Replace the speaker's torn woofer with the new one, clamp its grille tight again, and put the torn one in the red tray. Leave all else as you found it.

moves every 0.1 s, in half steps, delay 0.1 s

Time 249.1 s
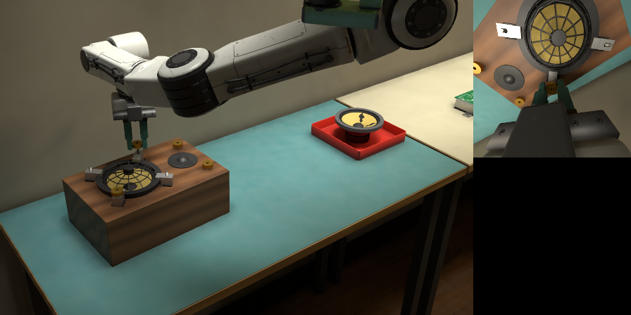C531 R441670549500600500402500480023e480598478

R502502501
R502506501
R500510500
R500512500
R500512500
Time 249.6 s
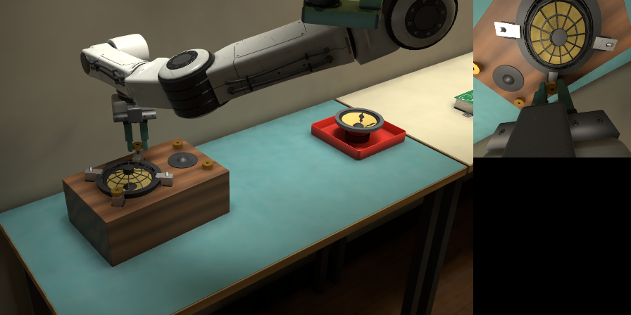C531 R441672550500600500402500480023e480599478

R500510500500508500500
R500506500500548500500e497492500
R500500500500592500500
R500500500500616500500
R500500500500620500500e497488500
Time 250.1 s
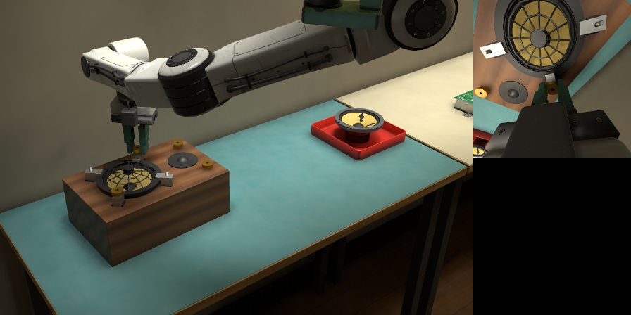C531 R441673549500600500407500536023e480598478

R500500500500620500500
R500500500500620500500e496488502
R500500500500620500500
R500500500500620500500e497490500
R500500500500622500500
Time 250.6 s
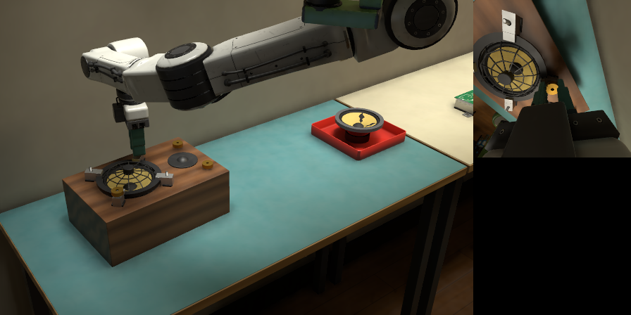C531 R441673549500600500489500599023e479595479

R500500500500622500500
R500500500500620500500e497490500
R500500500500620500500
R500500500500620500500
R500500500500620500500e498492503
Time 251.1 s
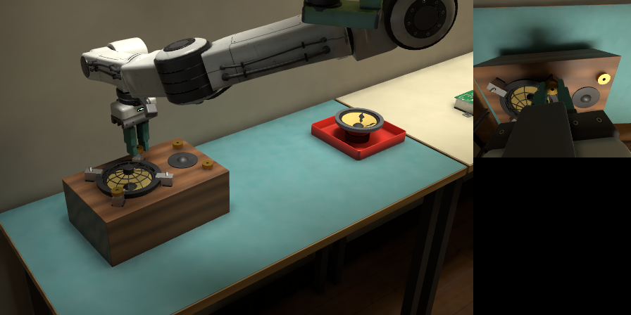C531 R441673549500600500584500554023e478593479

R500500500500620500500
R500500500500620500500e498490499
R500500500500620500500
R500500500500622500500
R500500500500622500500e499494502
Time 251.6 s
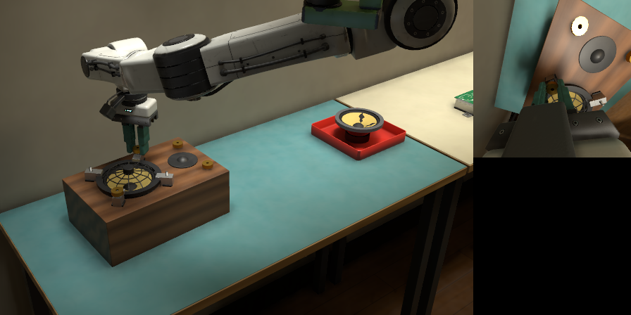C531 R441673549500600500586500449023e478592479

R500500500500620500500
R500500500500620500500e498492499
R500500500500620500500
R500500500500620500500e499494502
R500500500500612500500
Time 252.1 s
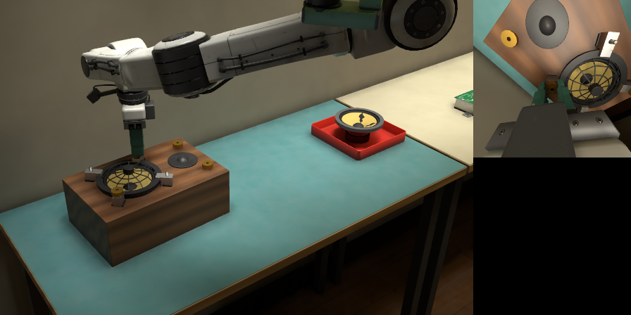C531 R441674549500600500493500400023e477590480

R500500500500572500500
R500500500500528500500
hold
hold
R500500500500504500510
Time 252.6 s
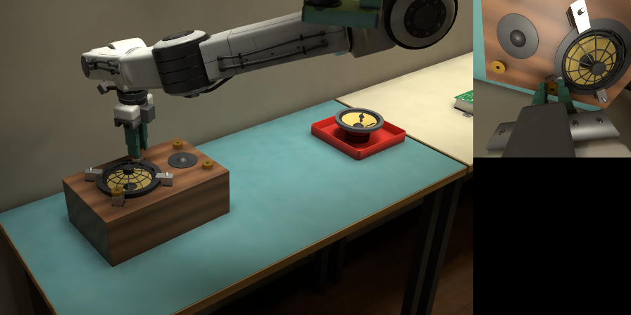C531 R441674549500600500462500408023e477590480

R500500500500506500509
R500500500500504500500
R500500500500494500500
R500500500500454500500e500500500
R501500498500412500500
